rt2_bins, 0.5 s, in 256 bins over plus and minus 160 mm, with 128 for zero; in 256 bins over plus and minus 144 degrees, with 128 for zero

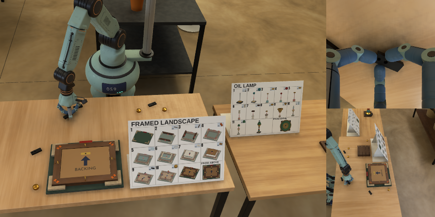R 333 -243 6, 0 0 -100, 60 -80 0, 17, tips 0 -15 131, 16 7 133, -15 7 133. Base. Camera 1634 -71 1221, -72 18 -67, 17 98 8

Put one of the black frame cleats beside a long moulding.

0 181 145 160 128 128 141 250 128 128 128 127 129 127 128 129 128 128 128 128
